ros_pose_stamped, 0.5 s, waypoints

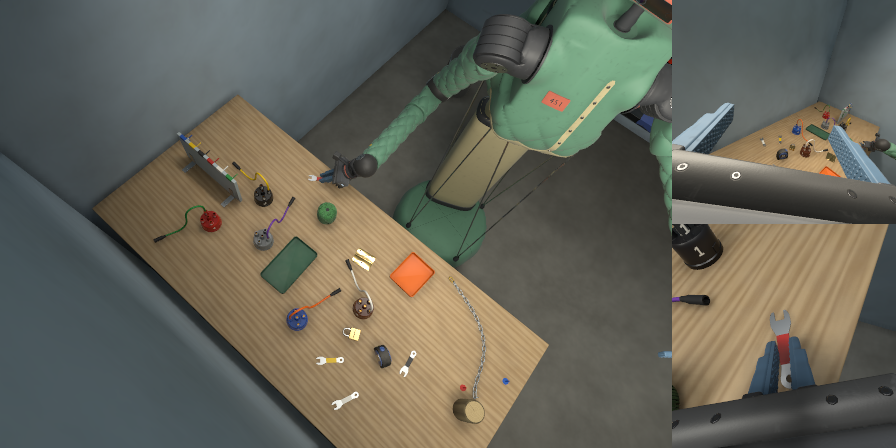R 320 -656 815, 13 -72 -68, -98 -18 0, 13. L 842 265 1395, 28 -96 -7, -96 -27 -6, 110. Camera 1075 -486 2239, -38 -4 -93, -30 95 8
right_pose: {position: {x: 0.3198, y: -0.6558, z: 0.8155}, orientation: {x: 0.704, y: -0.587, z: 0.307, w: 0.256}}
right_gripper: {position: 0.0133}
left_pose: {position: {x: 0.8421, y: 0.2650, z: 1.3955}, orientation: {x: 0.570, y: -0.458, z: 0.558, w: 0.392}}
left_gripper: {position: 0.1100}

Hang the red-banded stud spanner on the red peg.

right_pose: {position: {x: 0.3233, y: -0.6689, z: 0.8727}, orientation: {x: 0.699, y: -0.593, z: 0.310, w: 0.251}}
right_gripper: {position: 0.0003}
left_pose: {position: {x: 0.8422, y: 0.2646, z: 1.3956}, orientation: {x: 0.570, y: -0.458, z: 0.558, w: 0.392}}
